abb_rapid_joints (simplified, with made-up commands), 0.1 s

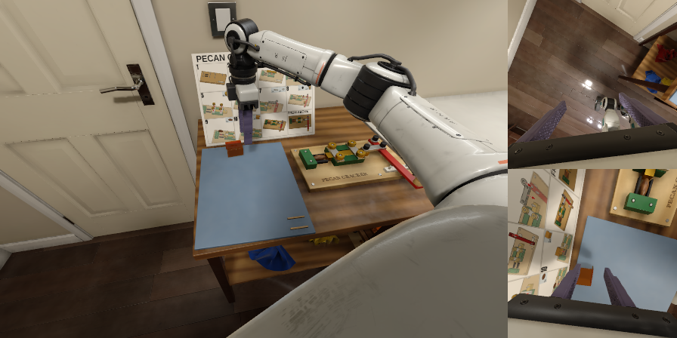R joints 89 32 -77 62 -96 100 -45, 588 -263 89, -1 0 -100, -96 27 1, 56. L joints 145 73 -123 118 112 -102 62, 347 349 190, 0 0 -100, 33 -94 0, 128. Torso joints 325. Base. Head -29 46. Camera 140 -40 446, 61 -34 -72, -49 -87 0
T_ROB_R: MoveAbsJ [88.7,32.4,-77.4,62.3,-96.1,100.4,-45.2], v10, fine, tool0;
T_ROB_R: g_MoveTo 56.4;
T_ROB_L: MoveAbsJ [145.4,73.3,-122.8,117.9,112.5,-101.7,62.1], v10, fine, tool0;
T_ROB_L: g_MoveTo 128.0;
Set_torso [325.4];
Set_base [0.0,0.0,0.0];
Set_head [-29.5,45.9];

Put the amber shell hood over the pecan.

T_ROB_R: MoveAbsJ [88.7,26.0,-78.3,54.5,-97.5,98.5,-47.0], v400, fine, tool0;
T_ROB_R: g_MoveTo 56.9;
T_ROB_L: MoveAbsJ [145.4,73.3,-122.7,117.9,112.5,-101.7,62.0], v10, fine, tool0;
